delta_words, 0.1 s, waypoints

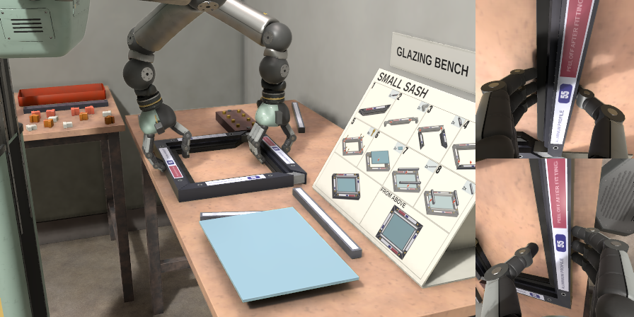R -174 507 1354, 28 96 9, -92 29 -28, 50, tips 0 -34 145, 23 33 147, 0 33 146, -23 33 147. L 87 529 1435, -1 100 1, 96 1 27, 49, tips 0 34 145, 23 -32 147, 0 -33 146, -23 -33 146. Base. Camera 548, 0 35 94, 100 1 0

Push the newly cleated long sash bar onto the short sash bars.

R right 0 open 1t500500500i500499500m500500500r500500500 L left 9 up 1 near 3 tipaway 0 close 14t500473492i500516496m500515497r500515497 B500500500
